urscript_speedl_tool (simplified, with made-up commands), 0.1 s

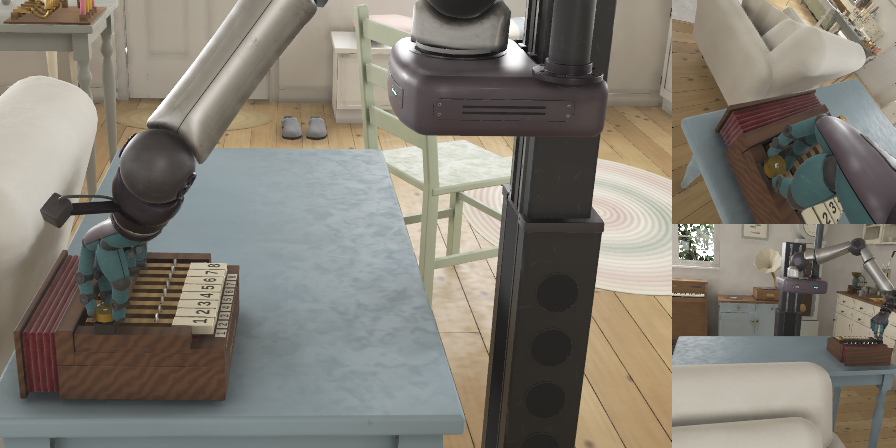R -254 530 1075, 0 100 1, -57 -1 82, 11, tips 12 33 123, 32 61 125, 7 57 123, -10 43 56, -22 42 51. Base. Camera 1431, 1 36 93, 100 -2 0

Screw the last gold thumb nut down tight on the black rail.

speedl(in_tool([0.000, 0.000, 0.000, 0.00, 0.00, 0.00]), a=5)
rq_move(254)
set_thumb([0.015, 0.005, -0.010])
set_index([-0.011, -0.036, -0.029])
set_middle([0.000, 0.000, 0.000])
set_ring([0.000, 0.000, 0.000])
set_little([0.000, 0.000, 0.000])
set_base([0.000, 0.000, 0.00])
